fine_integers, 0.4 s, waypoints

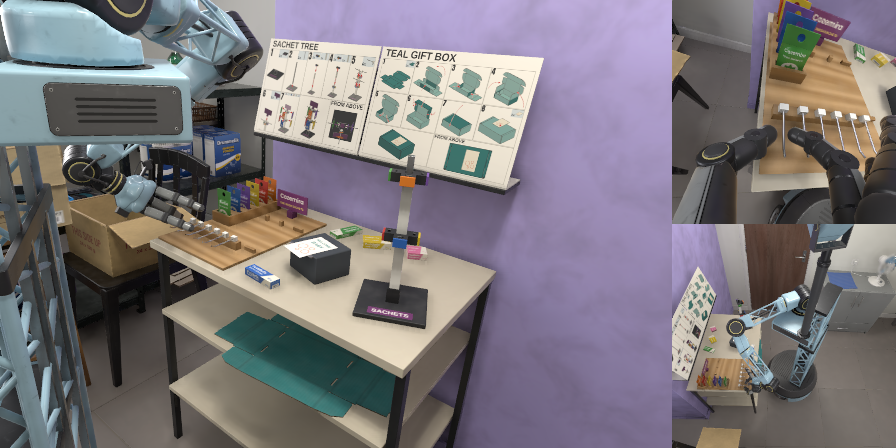R 185 570 61, 74 19 -65, 44 -86 25, 13, tips 0 -21 175, 30 122 159, 0 15 176, -30 122 159. Base. Camera 111 -694 552, 39 84 -37, 92 -39 7
18522,56982,6054,26981,8108,13017,1278,0,-2115,17468,3034,12194,15903,0,1493,17585,-3034,12208,15897,0,0,0

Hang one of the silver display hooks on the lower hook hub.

18977,57227,5636,26992,8115,13000,659,0,-1995,17584,3034,12483,15755,0,1633,17824,-3034,12535,15700,3,-3,3
